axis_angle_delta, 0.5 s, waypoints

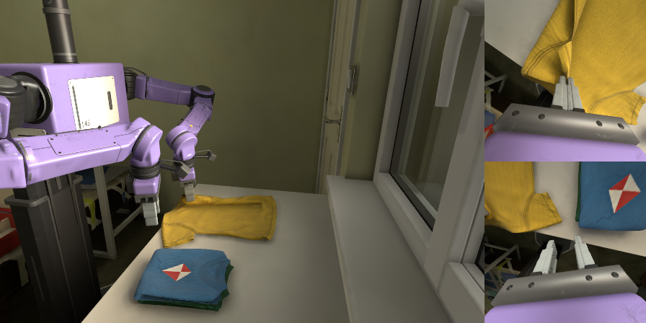R 375 -180 883, -6 16 -99, 34 -92 -17, 36. L 379 64 816, 0 19 -98, 42 -89 -17, 3. Base. Camera 723 -786 1258, -18 93 -33, 98 20 1

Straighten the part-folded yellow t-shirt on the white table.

right position: 0.0 0.0 0.0
left position: 0.7 -1.3 -2.1; rotation: 0.91 -0.11 0.41 11.6; gripper: 0.0
